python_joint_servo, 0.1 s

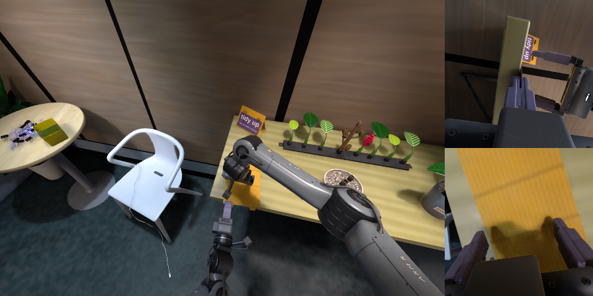R joints 65 18 -67 64 -82 -48 153, 634 -164 40, 33 -18 -93, -47 -88 1, 94. L joints 26 3 -85 64 56 -10 126, 548 -101 1, 94 -33 1, 0 0 100, 0. Torso joints 410. Base. Camera 236 -16 720, 65 -13 -75, -19 -98 0
right.servo_j([1.135, 0.316, -1.163, 1.121, -1.428, -0.845, 2.672])
right.gripper.move(0.094)
left.servo_j([0.455, 0.055, -1.488, 1.120, 0.977, -0.167, 2.191])
left.gripper.move(0.000)
torso.move(0.410)
base.move(0.000, 0.000, 0.000)

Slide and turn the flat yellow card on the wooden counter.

right.servo_j([1.134, 0.318, -1.163, 1.122, -1.429, -0.845, 2.673])
left.servo_j([0.515, 0.220, -1.526, 1.241, 0.850, -0.111, 2.290])
